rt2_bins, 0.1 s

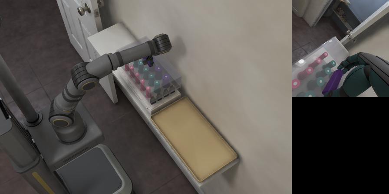R 485 -15 203, 3 0 -100, 2 100 0, 55, tips 13 4 105, 18 71 105, 3 72 105. Base. Camera -10 -832 1347, 28 48 -83, 83 -56 -4

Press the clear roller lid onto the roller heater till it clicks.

0 128 128 120 128 128 128 130 128 128 128 128 128 128 128 128 128 128 128 128
